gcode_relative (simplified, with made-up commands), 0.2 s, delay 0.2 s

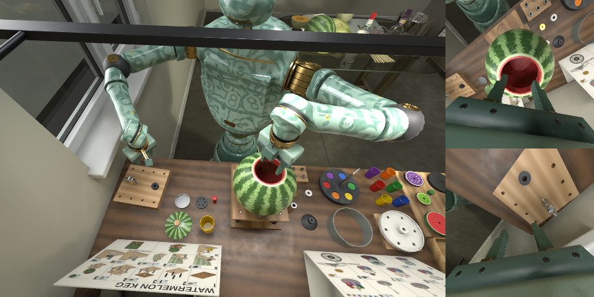R 499 -222 163, -4 -23 -97, 97 -23 2, 50. L 390 261 359, 1 1 -100, 35 94 1, 50. Base. Camera 726 272 877, -50 -27 -83, -49 87 1

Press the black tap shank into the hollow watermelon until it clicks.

T1 G91 G1 X5.1 Y6.6 Z-5.7 A1.1 B-1.0 C-16.3 S50.1
